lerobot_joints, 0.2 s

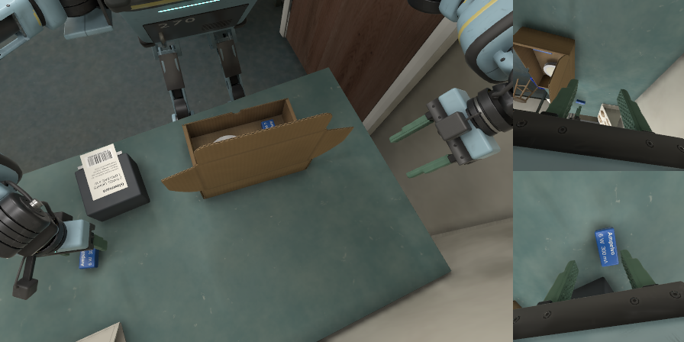R joints 139 54 -108 87 -82 82 -138, 585 -365 71, 7 1 -100, -17 -99 -2, 65. L joints 140 40 -89 57 -54 95 -66, 631 270 239, -1 -54 -84, 100 0 -1, 60. Torso joints 311. Base. Camera 741 -73 738, -30 14 -94, 30 95 5
{"right_j1.pos": 139.1, "right_j2.pos": 53.7, "right_j3.pos": -107.5, "right_j4.pos": 87.2, "right_j5.pos": -82.2, "right_j6.pos": 82.4, "right_j7.pos": -138.2, "right_grip.pos": 59, "left_j1.pos": 140.1, "left_j2.pos": 39.9, "left_j3.pos": -89.3, "left_j4.pos": 56.7, "left_j5.pos": -54.1, "left_j6.pos": 95.2, "left_j7.pos": -66.3, "left_grip.pos": 55, "t1.pos": 311.2, "forward.pos": 0.0, "left.pos": 0.0, "turn_left.pos": 0.0}

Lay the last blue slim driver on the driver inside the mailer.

{"right_j1.pos": 138.5, "right_j2.pos": 50.4, "right_j3.pos": -109.7, "right_j4.pos": 79.2, "right_j5.pos": -78.7, "right_j6.pos": 83.4, "right_j7.pos": -142.1, "right_grip.pos": 59, "left_j1.pos": 140.4, "left_j2.pos": 39.9, "left_j3.pos": -89.3, "left_j4.pos": 56.6, "left_j5.pos": -54.1, "left_j6.pos": 95.5, "left_j7.pos": -66.1, "left_grip.pos": 55, "t1.pos": 308.3, "forward.pos": 0.1, "left.pos": 0.0, "turn_left.pos": 0.0}
